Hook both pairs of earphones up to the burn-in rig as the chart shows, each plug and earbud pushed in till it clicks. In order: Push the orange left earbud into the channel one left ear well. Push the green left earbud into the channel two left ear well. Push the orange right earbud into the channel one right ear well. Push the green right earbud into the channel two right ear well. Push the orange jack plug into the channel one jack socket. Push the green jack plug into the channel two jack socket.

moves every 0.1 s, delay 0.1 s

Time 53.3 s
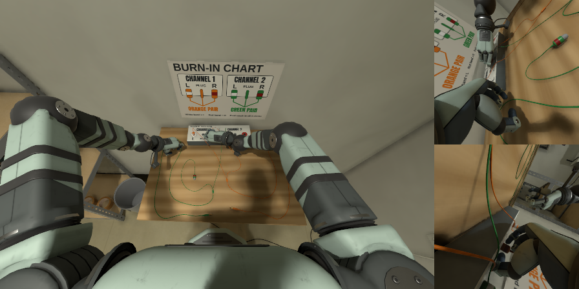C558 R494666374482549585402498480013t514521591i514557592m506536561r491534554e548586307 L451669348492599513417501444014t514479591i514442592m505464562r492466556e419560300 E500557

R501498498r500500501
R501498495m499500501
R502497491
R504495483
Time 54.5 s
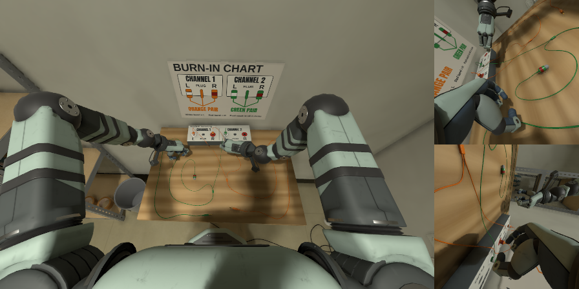C558 R518660353493568573400491499013t514522591i514557592m505536562r491534555e559565309 L459667338500600491409496459014t514479591i514442592m505464562r492466556e422559301 E500557

R548502496485511502500 L518498479486510495500
R548504497485511503500 L518501478486510495500
R548505497485511503500 L518503479486510495500
R548506498486511502500 L517505480486510495500
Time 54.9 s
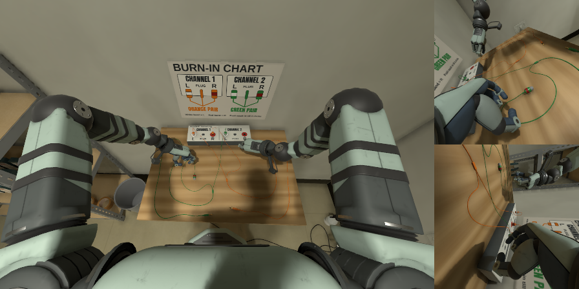C558 R539662351502583556402489518013t514522591i514557592m505536562r491534555e570560307 L467667328504595470403496475014t514479591i514442592m505464562r492466556e425562303 E500557

R547507499485511502500 L516507481487510495500
R547507499485511502500 L513510484490508496500
R547507499485511502500 L509511488493505498500
R547508499486511503500 L504509493497502499500
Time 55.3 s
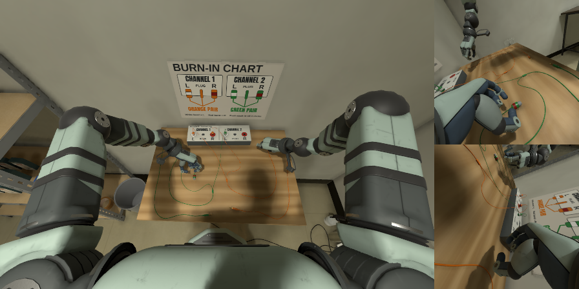C558 R560665350507593535407493537013t514522591i514557592m505536562r491534555e579559304 L473671321505588453401499489014t514479591i514442592m505464562r492466556e429571305 E500557

R545508499486510502500 L502507496
R538507499488508501500
R527504500491506501500 L500501499500500500500
R514502499495504501500
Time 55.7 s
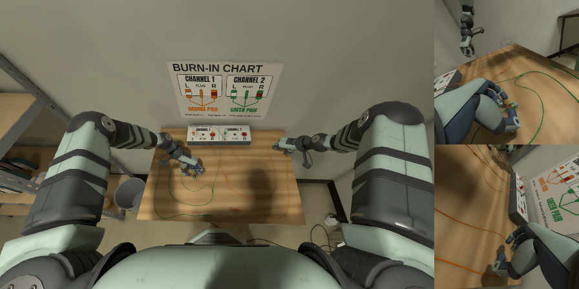C558 R578669350508599515413499550013t514522591i514557592m505536562r491534555e587563302 L474673319505587452401500490014t514479591i514442592m505464562r492466556e430575305 E500557

R504500499
hold
hold
hold
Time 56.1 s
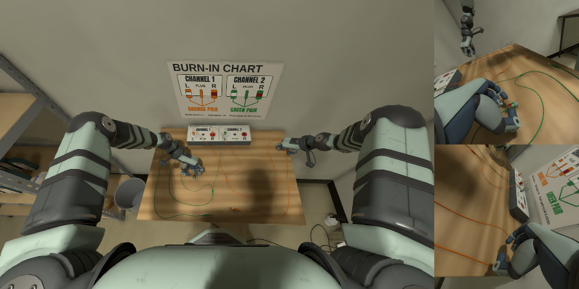C558 R581670350507599512415500552013t514522591i514557592m505536562r491534555e590565301 L474674320505587452401500490014t514479591i514442592m505464562r492466556e430576305 E500557

hold
R497499500 L499499499
hold
R498499499
hold
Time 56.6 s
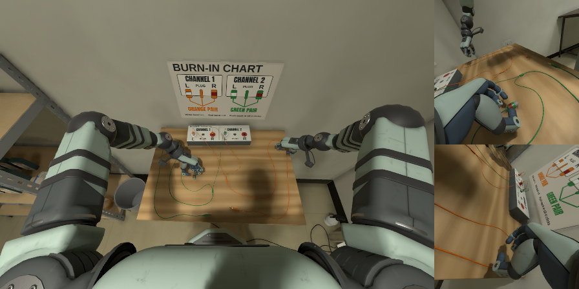C558 R580670350507599512414500552013t514522591i514557592m505536562r491534555e589565301 L474674320505587452401500490014t514479591i514442592m505464562r492466556e430576305 E500557

hold
L503502499
L506506499
L505510499500501500500
L502511499
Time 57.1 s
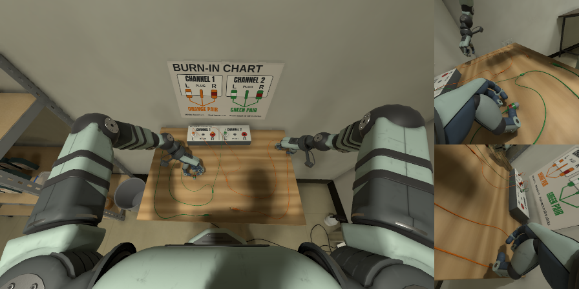C558 R580670350507599512414500552013t514522591i514557592m505536562r491534555e589565301 L476675320505587452401500490014t514479591i514442592m505464562r492466556e431577305 E500557

L500509499
L499508499
L499505499
L500503499
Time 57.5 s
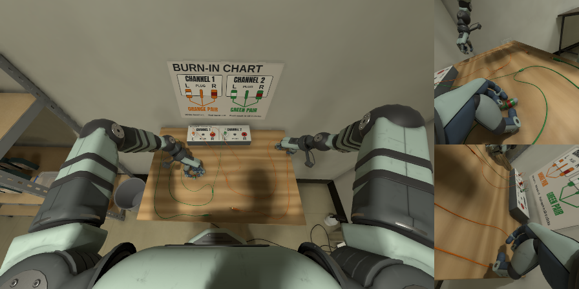C558 R580670350507599512414500552013t514522591i514557592m505536562r491534555e589565301 L476680320504587451400500491014t514479591i514442592m505464562r492466556e432582305 E500557

Lt500499500
hold
Li499500500
Lt499499500
Lt499498500i500502500
Lt499495500i500504500
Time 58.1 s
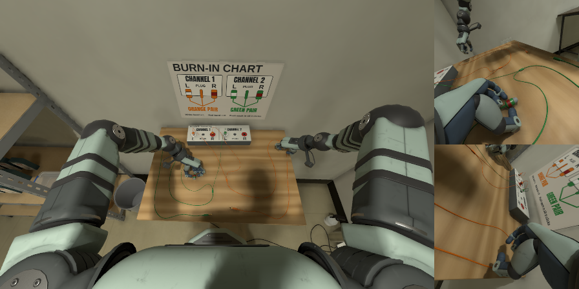C558 R580670350507599512414500552013t514522591i514557592m505536562r491534555e589565301 L476680320504587451400500491013t515479590i514443591m505464562r492466556e432583305 E500557

L499502498
Li500504500
L499501498i500504500
Lt499498500i500504500
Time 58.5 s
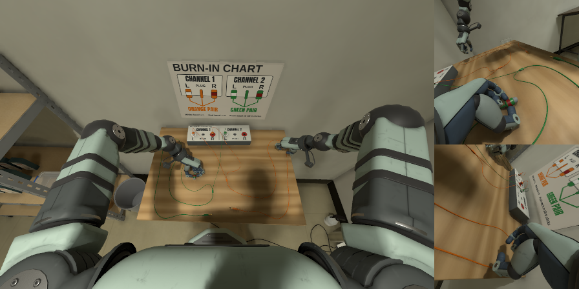C558 R580670350507599512414500552013t514522591i514557592m505536562r491534555e589565301 L476680320504587452400500491007t515475590i515447591m505464562r492466556e432583305 E500557

Lt499498500i500504500
Lt499497500i500504500
Lt499501500i500501500
Lt500498499i501503499m500500499r500500499
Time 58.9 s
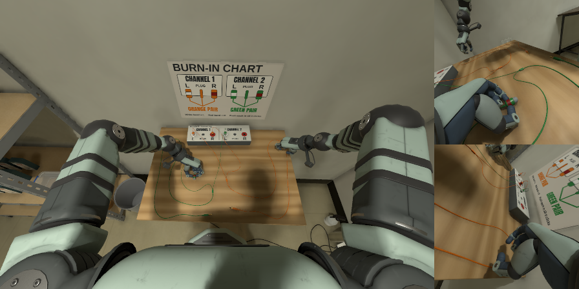C558 R580670350507599512414500552013t514522591i514557592m505536562r491534555e589565301 L476680320504587452400500491004t515474590i515450591m505464562r492466556e432582305 E500557

Lt500494497i501505497m500500497r500500497
L499499498t500493497i501506497
L499496498t500492497i501507497m500500497
L499493499t500494498i501506498m500500497r500500498
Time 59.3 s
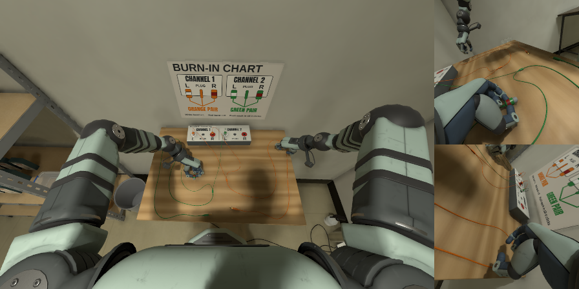C558 R580670350507599512414500552013t514522591i514557592m505536562r491534555e589565301 L476680320504587451400500491003t515473589i515452591m506464560r492466553e432582305 E500557

L500491499501500500500t500497499i500503499r500500498
L500489499505500500500i500502499m500500497r500500498
L499487499509501499500t501497499r500500498
L499488498512502499500
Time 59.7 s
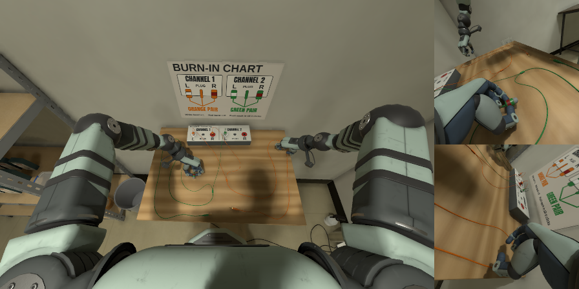C558 R580670350507599512414500552013t514522591i514557592m505536562r491534555e589565301 L476676320504590456400500491003t514473590i515452591m506464556r492466551e432577305 E500557

L499490498512502500500m500499499r500499498
L500494499507501500500
hold
hold
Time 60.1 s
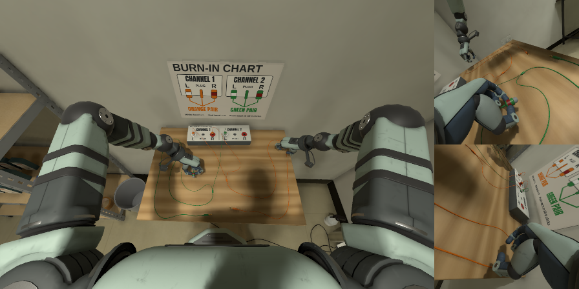C558 R580670350507599512414500552013t514522591i514557592m505536562r491534555e589565301 L476673320504595468400502493004t515473590i515451591m506463555r492465549e431569306 E500557

L503491505506501499500
L509482511511502498500
L516480515515503497500
L523482518517503497500
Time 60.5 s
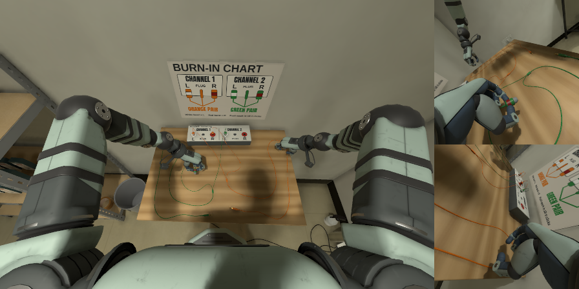C558 R580670350507599512414500552013t514522591i514557592m505536562r491534555e589565301 L479668324505598479400504495004t515473590i515451591m506463555r492465549e432564305 E500557

L527485519517503497500e511491501
L528487519517503497500e513493501
L528489519518503497500e516494501
L529490518518503497500e516499502
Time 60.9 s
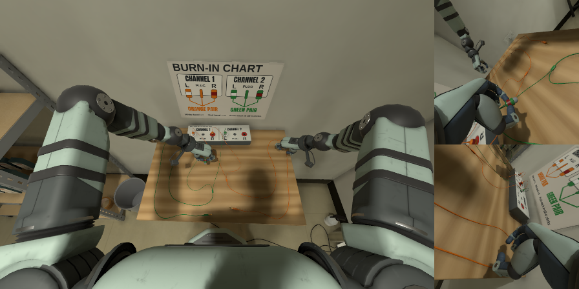C558 R580670350507599512414500552013t514522591i514557592m505536562r491534555e589565301 L491662334509600505400509502004t515473590i515451591m506463555r492465549e437559306 E500557

L530492518518503497500e516502502
L530493518518503498500e517504502
L530494518518503497500
L529494518518503497500
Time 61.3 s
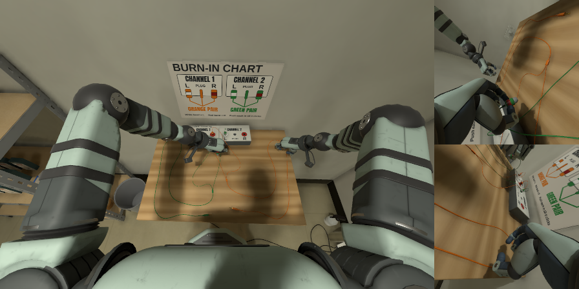C558 R580670350507599512414500552013t514522591i514557592m505536562r491534555e589564301 L504659344513594531401510510004t515473590i515451591m506463555r492465549e445558307 E500557

L529495519518503497500
L529496520518503497500
L529497520518503497500r500499500
L528497520518503497500i500502500
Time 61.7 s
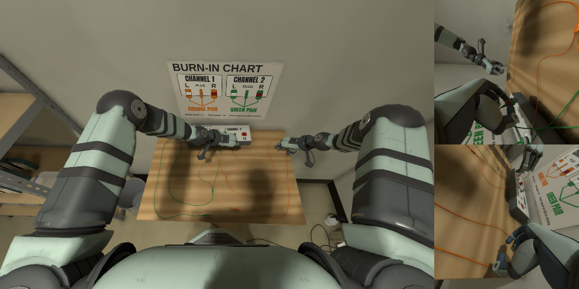C558 R580670350507599512414500552013t514522591i514557592m505536562r491534555e589564301 L517656354518582554402511517004t515473590i515451591m506463555r492465549e452562307 E500557

L527499520518503497500
L527500522518503497500i500503499
L525502524518503497500t501495498i501504498m500500499r500500499
L521503525517503497500i501505498
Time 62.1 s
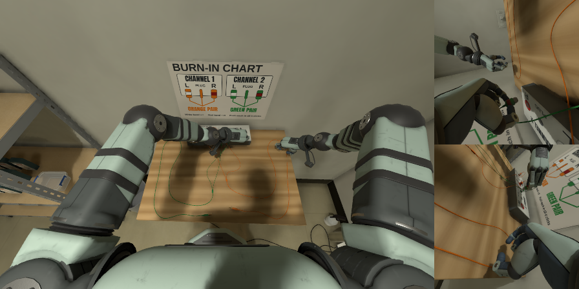C558 R580670350507599512414500552013t514522591i514557592m505536562r491534555e589564301 L530656365524564573404509525004t515473590i515451592m506463555r492464549e461572307 E500557

L515504522513502498500t501494497i501505497m500500498
L508504517508501499500t501493497i501506497
L502502510504501499500t501492497i501506497r500499499
L500501503t500494498i501505498
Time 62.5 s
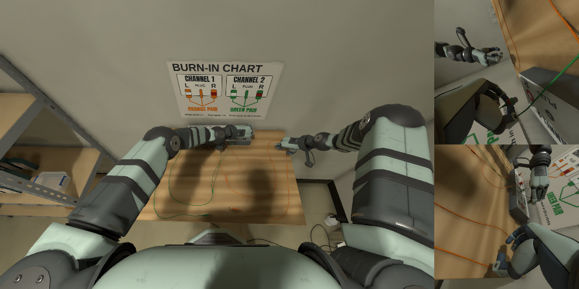C558 R580670350507599512414500552013t514522591i514557592m505536562r491534555e589564301 L536657375528550582405506529003t515473590i515452591m506463553r492464548e466587304 E500557

L499500500t500497499i501503499
L498499499501499500500m500500501r500501501
hold
L499499498500500500500t500496499i500504499
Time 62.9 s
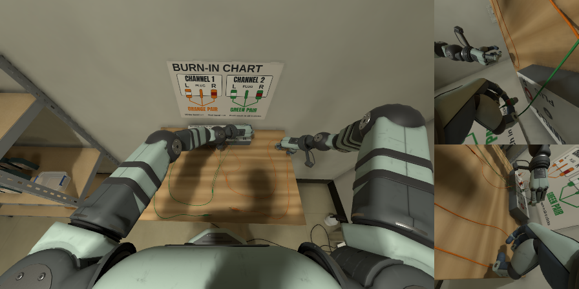C558 R580670350507599512414500552013t514522591i514557592m505536562r491534555e589564301 L536658375528549582404506529004t515473590i516452591m506463553r492464547e467590303 E500557

hold
hold
hold
hold
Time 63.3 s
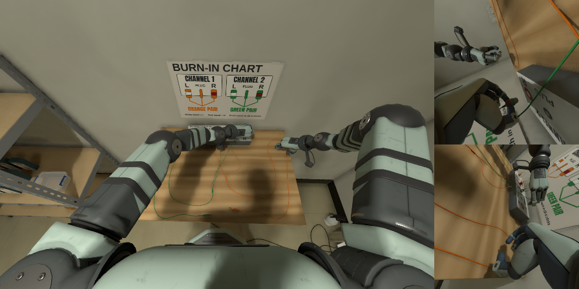C558 R580670350507599512414500552013t514522591i514557592m505536562r491534555e589564301 L537658375528549582405506529004t514473591i515452592m506463554r492465548e467590303 E500557

L498498498
hold
L498498498
hold
hold
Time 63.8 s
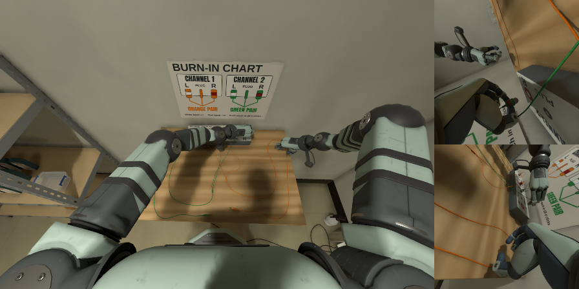C558 R580670350507599512414500552013t514522591i514557592m505536562r491534555e589564301 L536658375528549582405506529004t514473591i515452592m506463554r492465548e467589303 E500557

L498503498498500501500
L498508497497500502500
L498509497498500502500
L498508497
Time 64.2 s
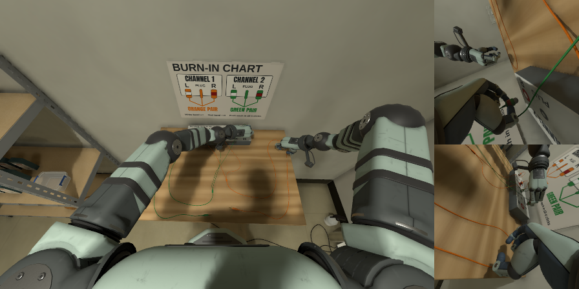C558 R580670350507599512414500552013t514522591i514557592m505536562r491534555e589564301 L536660375527552581404505529004t514473591i515452592m506463554r492465548e467591303 E500557

L498506498
L499505498
L499503498
L499503498
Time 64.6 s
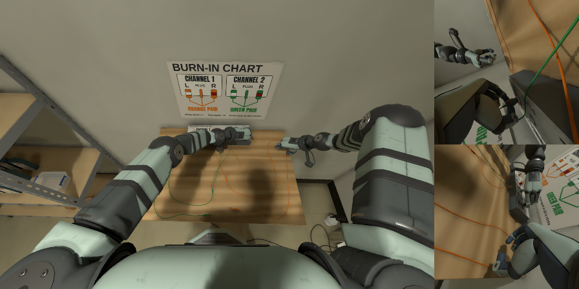C558 R580670350507599512414500552013t514522591i514557592m505536562r491534555e589564301 L536663375527553581404505529004t514473591i515452592m506463554r492465548e468595301 E500557

L499503498
L499503498
L499502498
L498502498
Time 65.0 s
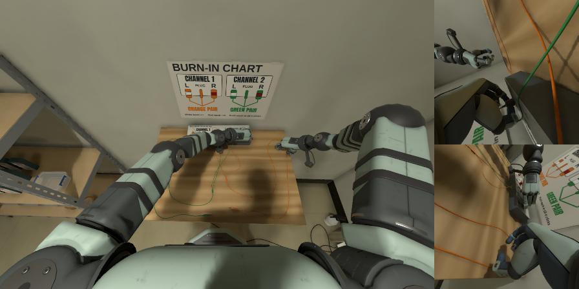C558 R580670350507599512414500552013t514522591i514557592m505536562r491534555e589564301 L536665375527553581404505529004t514473591i515452592m506463554r492465548e468598300 E500557

L498502498t501494498i501505498m500500501
Li501506497m500499500
Lt501493497i501507497m500500499r500499499
Lt502492497
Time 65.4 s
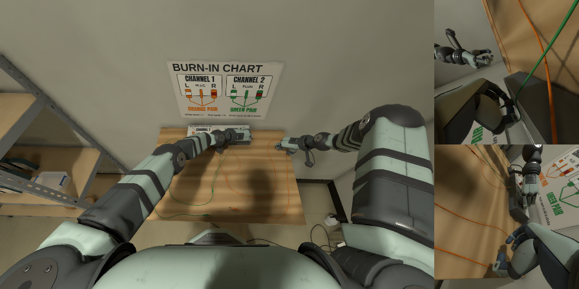C558 R580670350507599512414500552013t514522591i514557592m505536562r491534555e589564301 L536666375527552581404505529003t514472590i515452592m506462553r492464548e468600299 E500557

Rt500501500i500498500m501500500 Lt501494497i501506497
Rt500502499i500498499 Lt500498499i500502499m500500501r500501500
Rt500501500i500499500 Lt500501500i500499500r500501501
Rt500502499i500498499
Rt501505499i501495499m500500498r500500498 Lt501501501i500499500
Rt500500501i500500501m499500500r500500501 Lt501502500
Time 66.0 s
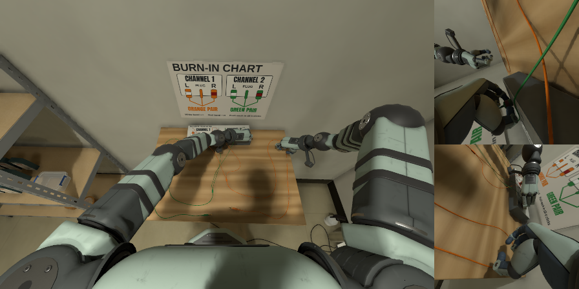C558 R580670350507599512414500552010t514523590i515555591m506537562r491534555e589564301 L536666375527553581404505529005t513474590i515450592m506462554r492465548e468600299 E500557

Rt500499501i500501501r500500501 L499498497t500504501i499497500
Rm500500501r500500501 Lt500507501i499492499m500500502r500501502
Lt500504500m500501505r500501504
Lt500501500i499496500m500501506r500501505
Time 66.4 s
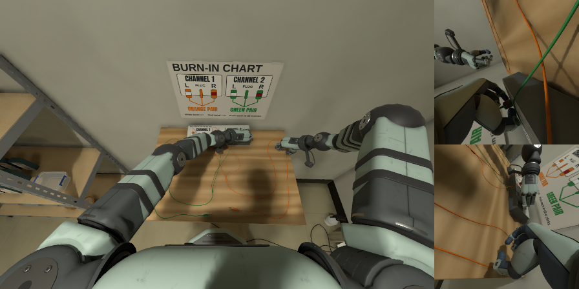C558 R580670350507599512414500552010t514524591i515555592m505536562r491534556e589564301 L536666375527553581404505529013t514479591i515445591m506463555r492465549e468600299 E500557

Lt500499499i500499500r500501505
L499497498m500500504
R498499498 Lr500500502
R493498493500503502500 Lr500500501
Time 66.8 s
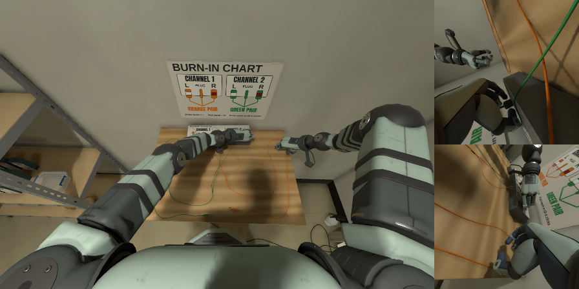C558 R580670350507599512414500552010t515523591i515555592m505536562r491534555e589564301 L536666375527553581404505529013t514479590i514443591m506464561r492466554e468600299 E500557

R487497486499507504500 L498497497
R480495478497511506500e504487496 L498497495
R475495473496514508500e505486495 L496497491
R473495471497516509500 L493495483
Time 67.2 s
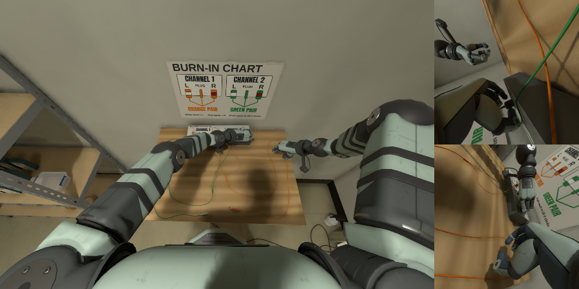C558 R573669343501600509422496562010t515523591i515555592m505536562r491534555e589561300 L536666374527553581404505529013t514479590i514443591m506463562r492466555e468598300 E500557

R472496470497516509500 L489493476
R472496471496515508500 L482490469498499500500e485464513
R472496472496515508500 L475487466496497499500e480462511
R472497471496515509500 L466487470492493499500e478466509
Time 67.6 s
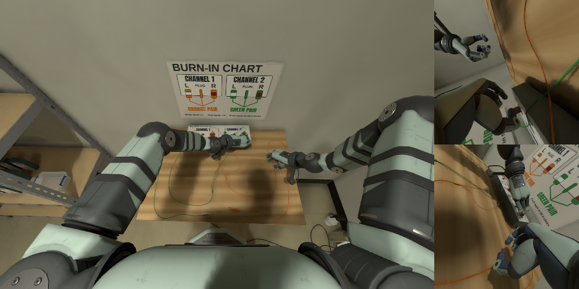C558 R561667330490599504440491580010t515523591i515555592m505536562r491534555e591557298 L530663363526554580404506527013t514479590i514443591m506463562r492466555e463584305 E500557

R472498471496515509500 L460490476488490499500
R472498471497515509500 L457494483487489499500
R472499471497516509500 L454498489487489499500
R471500471496516509500 L452499492487488499500
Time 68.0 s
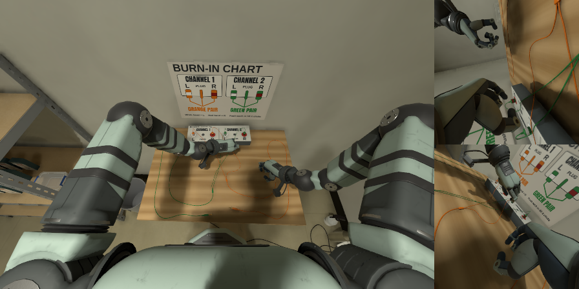C558 R549667318477597502462489592010t515523591i515555592m505536562r491534555e595560298 L512660354515567573401511511013t514479590i514443591m506463562r492466555e453570308 E500557

R471500471496515509500 L452501494487488499500
R471501470497515509500 L452502495487488499500e470491497
R471502470497516509500 L452503496487488499500e468491495
R472503470496516509500 L452504497487489499500
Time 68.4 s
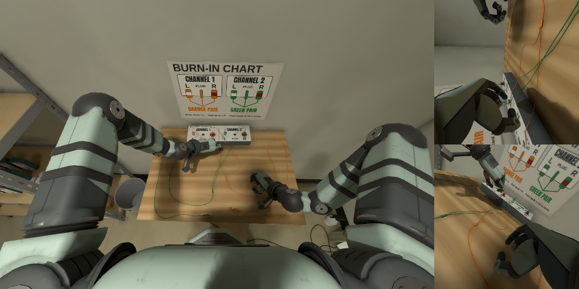C558 R536667305464593504487491599010t515523591i515555592m505536562r491534555e597574297 L491661351504580560401513490013t514479590i514443591m506463562r492466555e440564307 E500557

R473503470496515509500 L453505497487489499500
R478504474497512508500e496565473 L461504498489491499500
R483505479498509506500e505557460 L471503499492493500500
R486505482499508505500e512552447 L476503499493494500500
